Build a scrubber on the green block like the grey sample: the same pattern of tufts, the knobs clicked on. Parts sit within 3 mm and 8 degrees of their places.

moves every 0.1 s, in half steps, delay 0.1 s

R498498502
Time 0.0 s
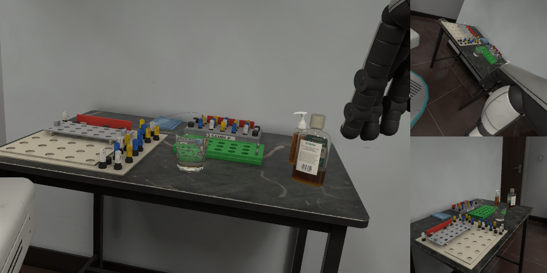C515 R548519328500600499477501597136t521485675i530648677m506649678r482650673l460647646e466420316

Ri499500500m500498500
Ri497500500m500473498r500485502l500497502
Ri494500500m501437479r501441491l502469509
Ri493500499m502423446r502416458l509424494
Rm503445439r503430425l510414454
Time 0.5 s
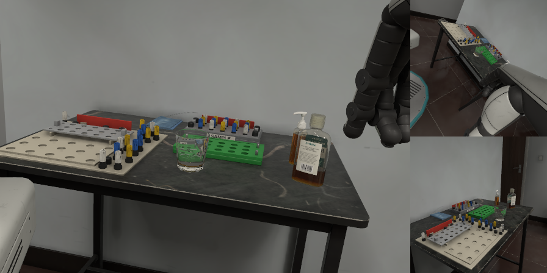C515 R548519328500600499477501597110t521484675i524647677m507584654r483588661l464608655e466420316

Rm502478457r502469440l506446436
Rr501494470l501486452
Rm500499491r501500495l500501478
Ri500501500m500500494r501500493l501502491
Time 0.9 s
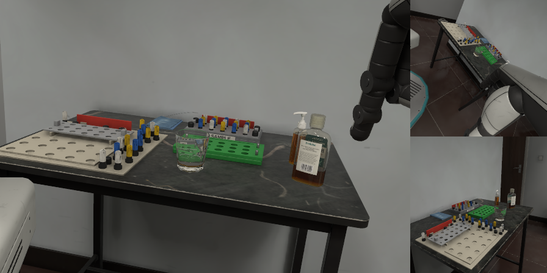C515 R548519328500600499477501597097t521484675i522643678m509562611r485556600l469555591e466420316

R492500511t500506501i500496500l501501495
R484500526t500511501i500490500
R475498549500502498500t500513501i500488500
R464498572501502496500t500513500i500489499
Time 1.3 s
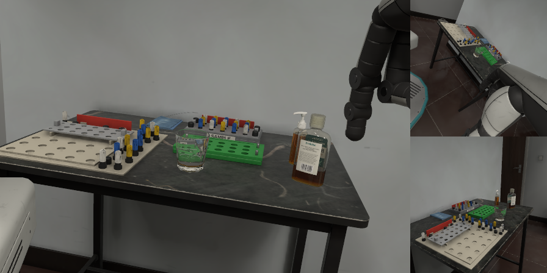C515 R546519333500600499478501597081t522495677i522633678m509562606r486557594l470556584e463419318

R456498589501502496500t500512500i500488500
R450498598501502496500t500513500i500488500
R450498602501502494500t500513500i500487500
R448498602503502494500t500512500i500488500
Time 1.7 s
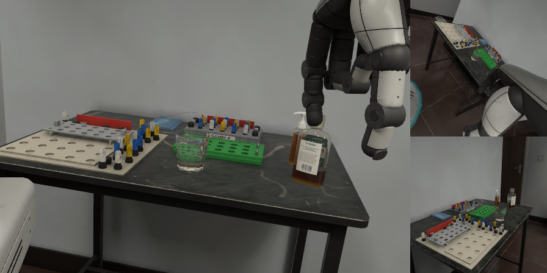C515 R536519353503600498479502598058t522511677i522618678m509562606r486557594l470556584e451415323

R447498604t500511500i500488500
R448498602503502496500t500510500i500488500
R450498602503504494500t500510500i500488500
R450498602505504495500t500510500i499490500
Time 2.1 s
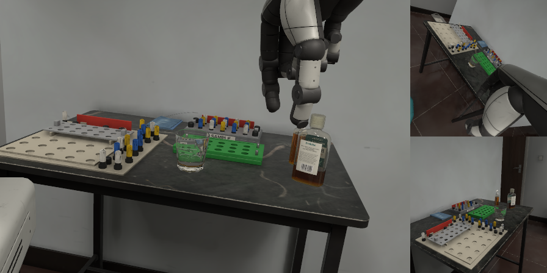C515 R527519372506600498481503598039t522523677i522604678m509562606r486557594l470556584e443414325

R450498602505502495500t500510500i499496500
R448498602t499500500
R450498600505502497500t500508499i501489498m500500498r500501498l500500499
R450498602505502495500t500502500i500498500m500499500r499500500l501500500
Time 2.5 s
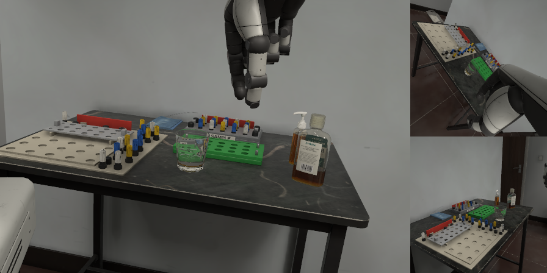C515 R517519394509600498482503598028t521531677i522598678m509562606r486557594l470556584e436413325

R449498604505502495500t500504500m500500501
R450500602505502495500t500504499i500498499m500500501r499500500
R450500602505502497500t501517497i502484496m500500496r500501496l500500497
R450498602505502497500t500502500i500498500m500500499r501500500l500499500
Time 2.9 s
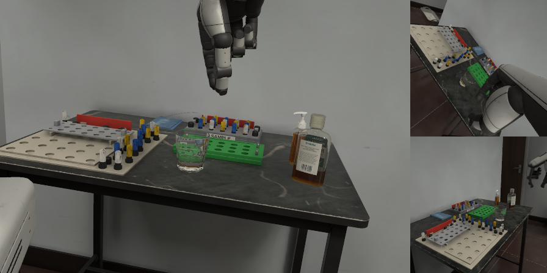C515 R505520419512599499484503599014t522540675i523589676m509562604r485557593l470556584e435413326

R450498602505502495500t500508499i500494499m500500498r500500498l500500498
R450498602505502495500t499492502i498511502m500500503r500500502l500500502
R450498602505502497500
R452498602505502497500
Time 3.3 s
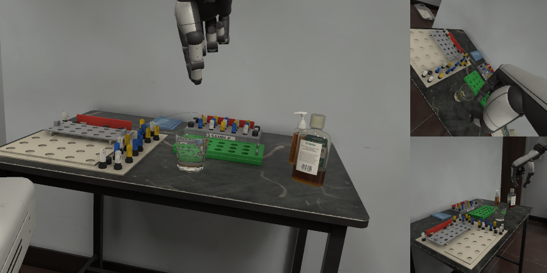C515 R496519438516599499486503599013t521542676i522590677m509561605r486557593l469555584e438414330

R452500602505502495500
R450498602505502495500
R449498604505502497500
R450498602505502497500
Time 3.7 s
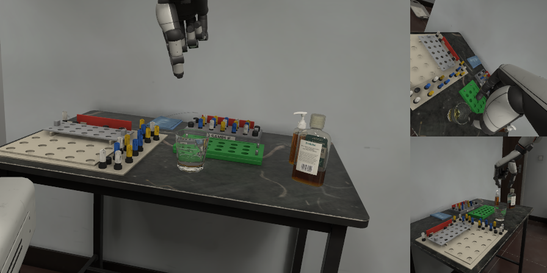C515 R484520463519598500488503599020t521537677i522595678m509562606r486557594l469555585e441416344

R449500604505502495500
R449498604503502494500
R452498600503502496500
R452498602505502497500
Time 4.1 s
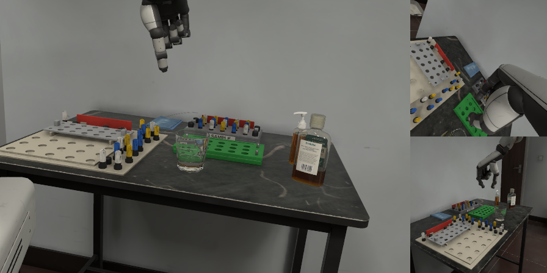C515 R475520483522598499490503599020t521537677i522595678m509562606r486557594l469555585e442420355

R452500602505502495500
R452500600505502495500
R452498600505502495500
R452498600
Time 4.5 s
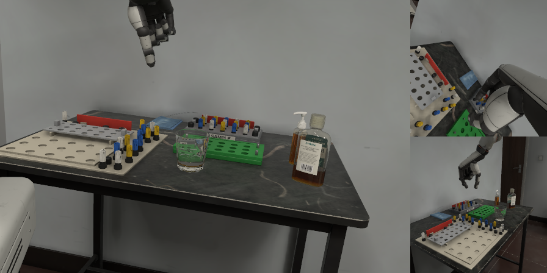C515 R465520505525597500492502600020t521537677i522595678m509562606r486557594l469555585e441428371

R454510597503502496500
R459528591503502494500
R471558565505502495500
R486588528505502495500
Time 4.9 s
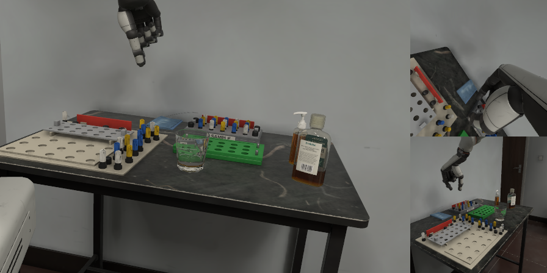C515 R455524525528596500494502600020t521537677i522595678m509562606r486557594l469555585e437442389

R499598504505502495500
R502592498
R502570498503502496500
R502544498
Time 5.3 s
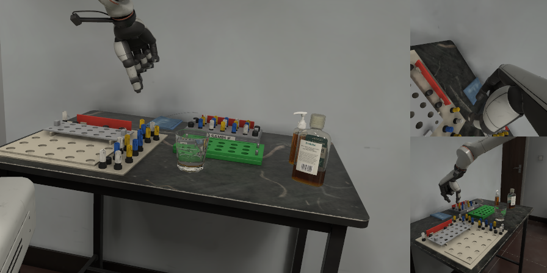C515 R454545527531595500496501600020t521537677i522595678m509562606r486557594l469555585e436450395

R500522498
hold
hold
hold
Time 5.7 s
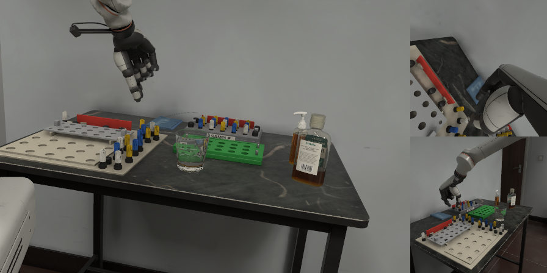C515 R454548527531595501496501600020t521537677i522595678m509562606r486557594l469555585e436451396

R500498498
hold
R501496496
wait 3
R500500498
R500510498e500514502
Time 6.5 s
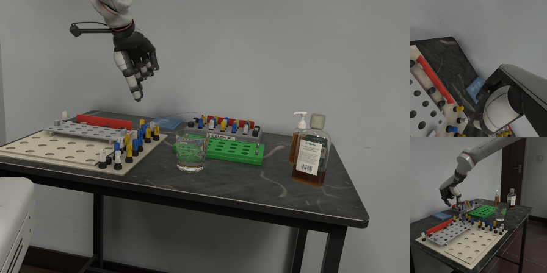C515 R454548527531595501496500600020t521537677i522595678m509562606r486557594l469555585e436451396

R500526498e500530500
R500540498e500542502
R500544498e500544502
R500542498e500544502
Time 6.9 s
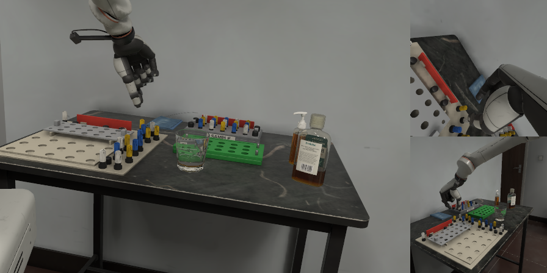C515 R454553527531595501496501600020t521537677i522595678m509562606r486557594l469555585e436456396

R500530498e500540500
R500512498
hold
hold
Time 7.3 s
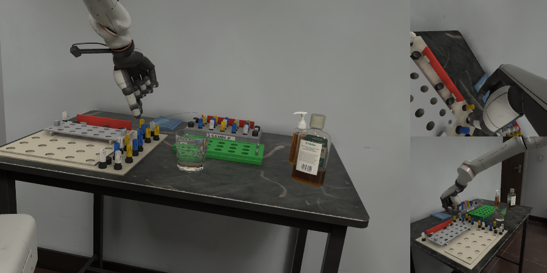C515 R454561527531595501496501600020t521537677i522595678m509562606r486557594l469555585e436464396

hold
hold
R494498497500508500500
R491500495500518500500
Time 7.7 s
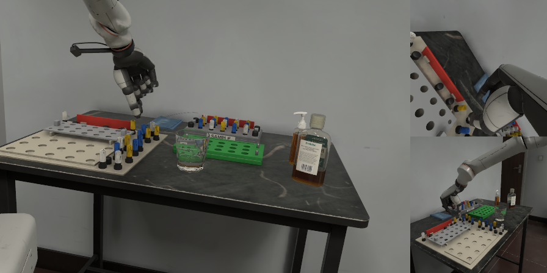C515 R454560527531595501497501600020t521537677i522595678m509562606r486557594l469555585e435463396

R489500492500528500500
R493500495500534500500
R492500497500536498500
R495504495500536498500
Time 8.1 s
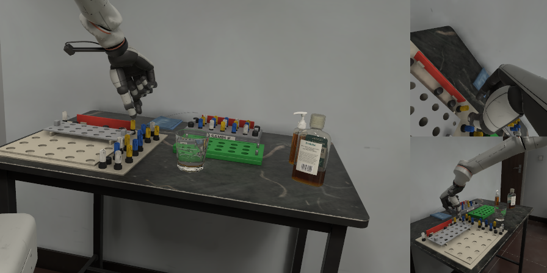C515 R452560526530595494518500598020t521537677i522595678m509562606r486557594l469555585e432466398

R493508493500524498500
R491514493
R495510495498502500500
hold
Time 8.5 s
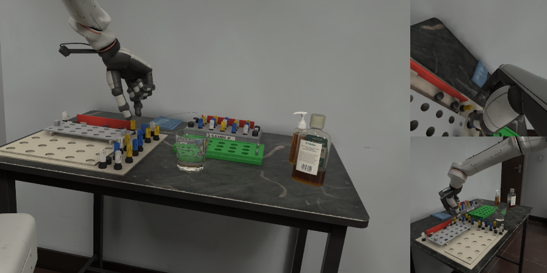C515 R451563525529595490532500595020t521537677i522595678m509562606r486557594l469555585e429469399

hold
hold
R501506496t501504500i500499500
R501512496t501506500i500497500
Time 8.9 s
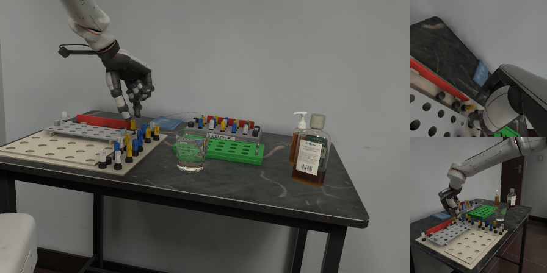C515 R451563525529595490532500595020t521537677i522595678m509562606r486557594l469555585e429469399

R502518498
R502516500t500505500i500497500
R500514498t500504500i500496500
R500508498t500504500
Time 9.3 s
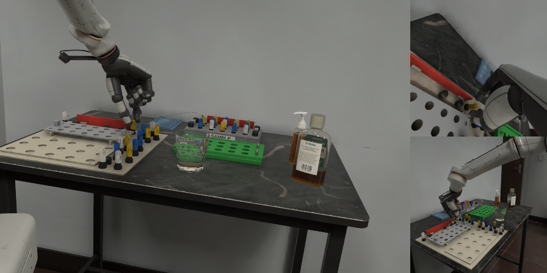C515 R451567525529595490532501595011t522545677i522592678m509561606r486557594l469555585e430470400

Rt500504500i500496500
Rt500504500i500496500
R500498498t499504500i500496500
Rt499504500i500496500
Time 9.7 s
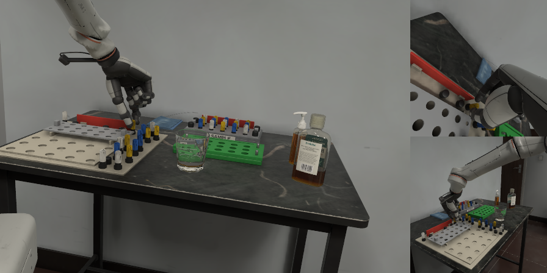C515 R451568525529595490532501595004t522549677i522588678m509561606r486557594l469555585e430471400

Rt499504500i500496500
Rt500505500i500496500
Rt500501500i500499500
Rt501503499i501498499m500500498r500500498l501500498
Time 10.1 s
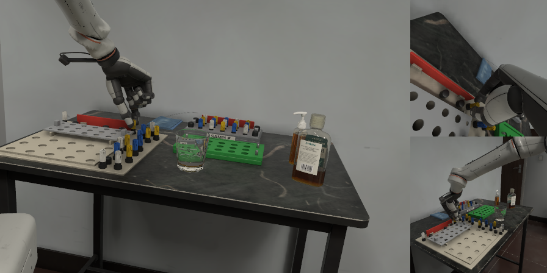C515 R451568525529595490532501595000t521552677i522585678m509561606r486557594l469555585e430471400

Rm500500496r500500496l501501497
Rt501505499i501496499m500500495l501501496
Rm500500496r500501497
Rm500500497r500501497l500500498
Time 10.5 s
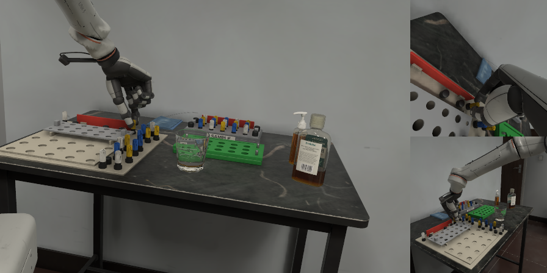C515 R451568525529595490532501595000t521553677i523584678m509562601r486557590l470556581e430471400

Ri500496499m500500498
R500496498
R502480498
R510464501500498500500
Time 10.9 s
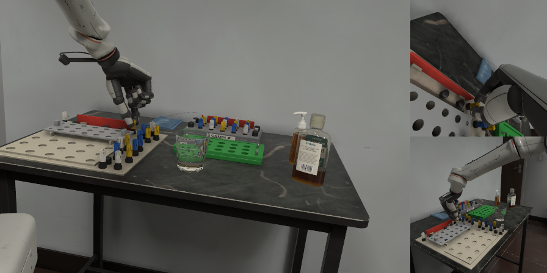C515 R451568525529595490532501595000t521553677i523584678m509562599r486558588l470556580e430471400

R535454509500490502500
R563458515497480504500
R588474518497474506500
R605488516497472506500
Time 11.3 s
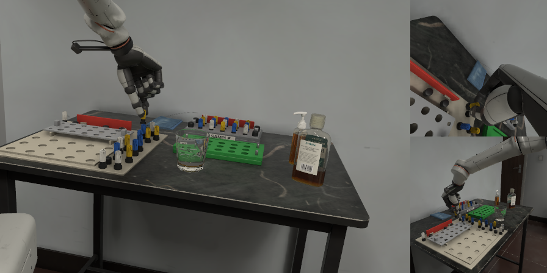C515 R460559527529595491522502597000t521553677i522584678m509562599r486558588l470556580e434469399

R613498503497472506500
R611496487499472506500
R609496469499472506500
R605496456497472506500
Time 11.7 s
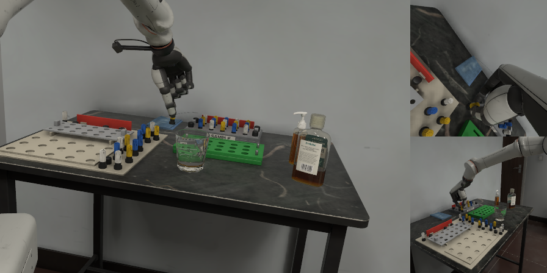C515 R486559526527596494499506600000t521553677i522584678m509562599r486558588l470556580e450471398

R602498451497472506500
R604498450497472506500
R602498449497472508500
R600498449497472508500
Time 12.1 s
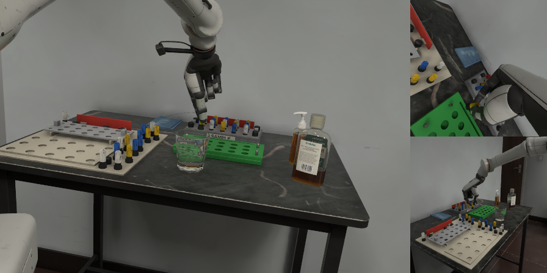C515 R505559517525597497480508598000t521553677i522584678m509562599r486558588l470556580e460470395

R602498449495472505500
R598500451495472505500
R585502457495476505500
R572506463497482504500
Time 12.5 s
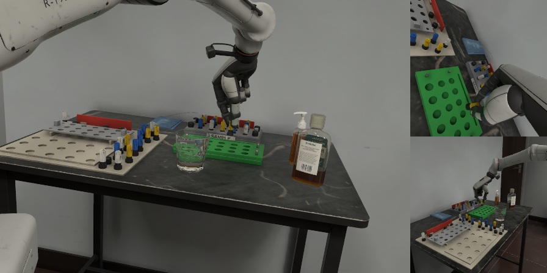C515 R527559507521598499459510591000t521553677i522584678m509562599r486558588l470556580e474479393

R546512474498490502500
R525516483
R507510491
hold
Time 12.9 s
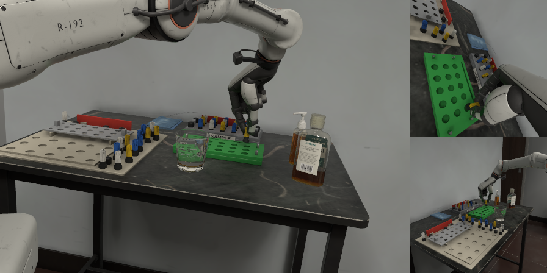C515 R536562503520598499453510588000t521553677i522584678m509562599r486558588l470556580e482491393

R498496498
hold
hold
R500500500
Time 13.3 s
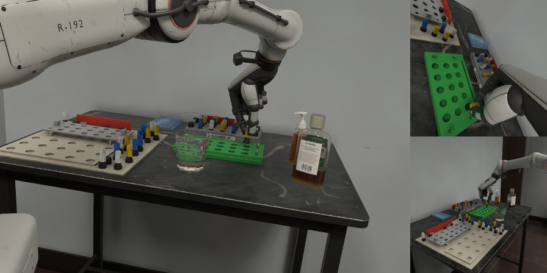C515 R536562503520598499454510588000t521553677i522584678m509562599r486558588l470556580e482491393

R502504502
R502508502
R502510502
R502506502
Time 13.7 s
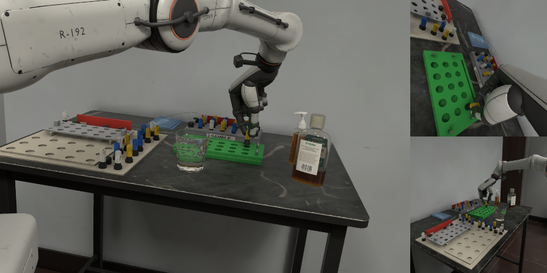C515 R536564504520598499454510588000t521553677i522584678m509562599r486558588l470556580e483496394

R500504502
R500502502
R500504502e503544505
R502504502504498499500e500496498
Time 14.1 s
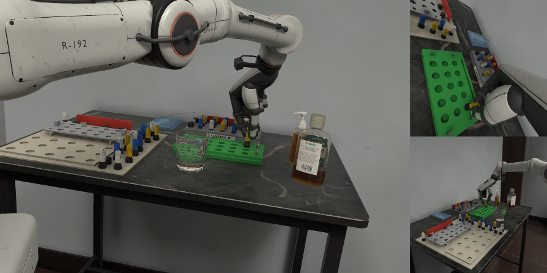C515 R537565505520598499454510588000t521553677i522584678m509562599r486558588l470556580e483503395

R500502500508498497500e496428487
R497496492510502497500
R494498485513502496500
R492502483519500493500
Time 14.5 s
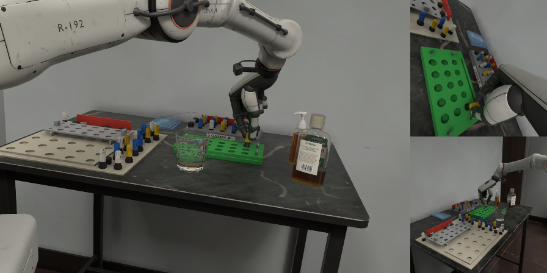C515 R537566504522597506454505588000t521553677i522584678m509562599r486558588l470556580e482486391

R494502483519500491500
R498500486513502494500
hold
R498498498
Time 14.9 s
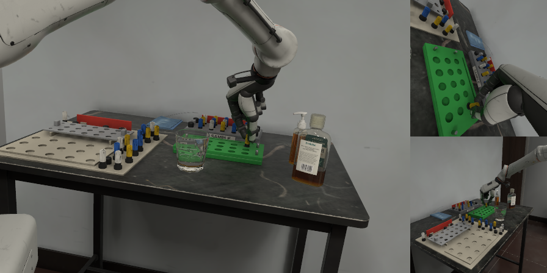C515 R536566503526595515454499589000t521553677i522584678m509562599r486558588l470556580e479475387

hold
Rt500503499i500497500m500500499
R498500498t500501500i500499500
Rt500499500i500501500m500500501
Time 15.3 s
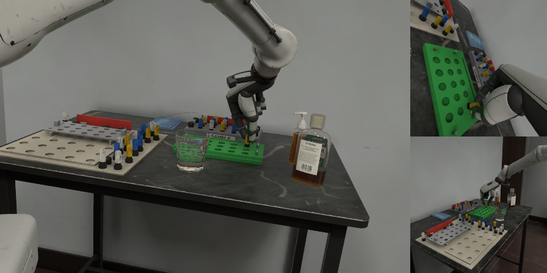C515 R536567503526595515454499589000t521553677i522585679m509562598r486558588l470556580e479474386

Rt500498500m500500501
R500496498t500498500i500502500
R500494498t500497500i499503500
R498490498t500493500i499506500m500500501r500500501l500500501
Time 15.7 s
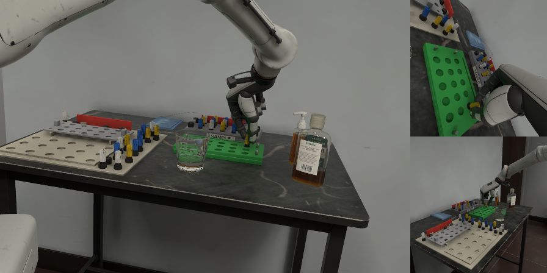C515 R536567503526595515454499589003t521550677i522586678m509562600r486558588l470556580e480474386

R488480498t500488500i499511500m500500503r500500503l500500502
R474470496t500488500i499510500
R450474495500498500500i499505500m499500503r500500503l500500502
R426484494500496500500m499500503r500500503l501500502
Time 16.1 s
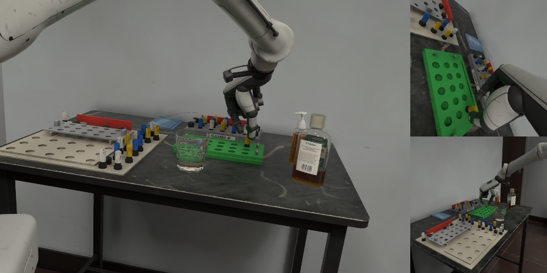C515 R533563502526595515454499589020t521538677i521596678m509562602r486558590l469556581e478471386

R408492493500494500500l501500502
R398494490498494500500r500499502
R396498490498494500500t500500499m500500501l500499501
R396498490500492500500l500499501
